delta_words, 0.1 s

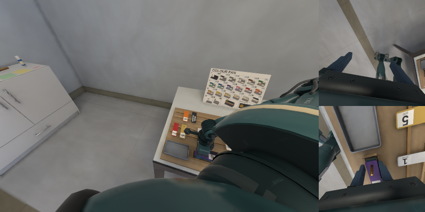R 208 563 264, 1 100 0, 30 0 96, 39. L -493 213 33, 0 100 0, 82 0 57, 110. Base. Head -35 41. Camera 613, 0 66 75, 100 0 0

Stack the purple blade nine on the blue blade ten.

R right 0 open 10 B500500500
